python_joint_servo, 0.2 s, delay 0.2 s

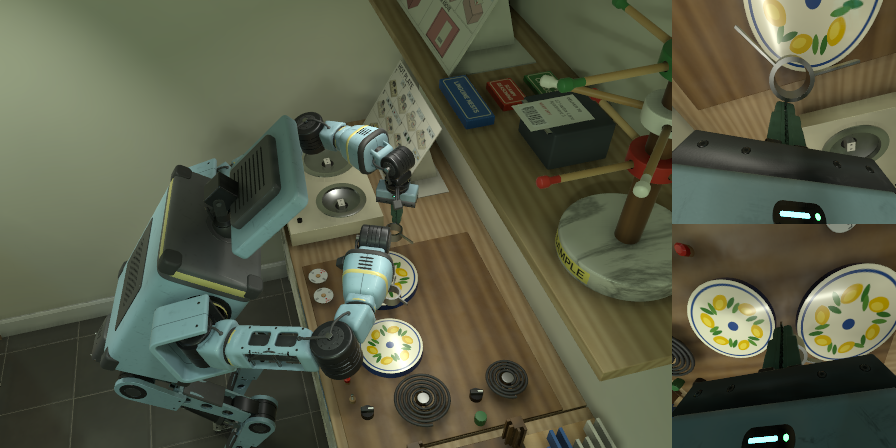R joints 139 26 -91 98 -77 93 -117, 509 -85 111, 1 0 -100, -16 99 0, 2. L joints 141 28 -96 77 -76 95 -63, 602 168 132, 0 0 -100, -93 37 0, 2. Torso joints 285. Base. Camera 383 -1130 1420, 2 71 -70, 99 -9 -6
right.servo_j([2.421, 0.447, -1.591, 1.710, -1.346, 1.620, -2.039])
right.gripper.move(0.002)
left.servo_j([2.467, 0.482, -1.677, 1.345, -1.328, 1.662, -1.092])
left.gripper.move(0.002)
torso.move(0.285)
base.move(0.000, 0.000, 0.000)

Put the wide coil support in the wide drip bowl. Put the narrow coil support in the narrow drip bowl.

right.servo_j([2.422, 0.450, -1.591, 1.713, -1.347, 1.619, -2.038])
right.gripper.move(0.000)
left.servo_j([2.467, 0.481, -1.676, 1.344, -1.328, 1.663, -1.091])
left.gripper.move(0.000)
base.move(-0.002, 0.014, 0.199)
